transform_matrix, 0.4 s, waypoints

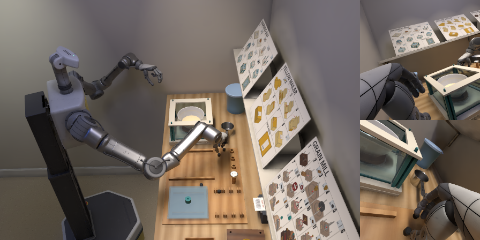R 770 -302 70, 4 4 -100, 77 63 5, 31, tips 15 27 134, 26 74 136, 7 75 135, -11 44 71. L 588 264 236, 20 -52 -83, -81 40 -44, 40, tips 14 -23 134, 26 -79 135, 7 -79 135, -11 -43 71. Base. Camera 139 -1575 1432, 24 74 -63, 93 -35 -6
right matrix: -0.633 0.773 0.039 0.770 0.774 0.632 0.037 -0.302 0.004 0.054 -0.999 0.070; gripper: 0.031; thumb: 0.015 0.027 0.134; index: 0.026 0.074 0.136; middle: 0.007 0.075 0.135; ring: -0.011 0.044 0.071
left matrix: -0.560 -0.806 0.195 0.588 -0.754 0.397 -0.524 0.264 0.345 -0.440 -0.829 0.236; gripper: 0.040; thumb: 0.014 -0.023 0.134; index: 0.026 -0.079 0.135; middle: 0.007 -0.079 0.135; ring: -0.011 -0.043 0.071
base: 0.000 0.000 0.000

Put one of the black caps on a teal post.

right matrix: -0.623 0.781 0.042 0.771 0.782 0.622 0.033 -0.304 -0.001 0.054 -0.999 0.062; index: 0.026 0.075 0.136; middle: 0.007 0.075 0.136
left matrix: -0.560 -0.805 0.195 0.589 -0.753 0.396 -0.525 0.264 0.345 -0.441 -0.829 0.236
